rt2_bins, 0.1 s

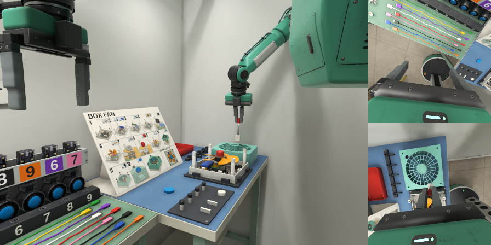R 291 -550 216, -3 -24 -97, -99 15 0, 12. L 529 228 322, 0 0 -100, 0 -100 0, 110. Base. Camera 228 511 336, 29 -95 -13, -96 -30 1

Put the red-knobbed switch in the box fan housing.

0 125 146 128 129 127 125 254 128 128 128 128 128 128 0 128 128 128
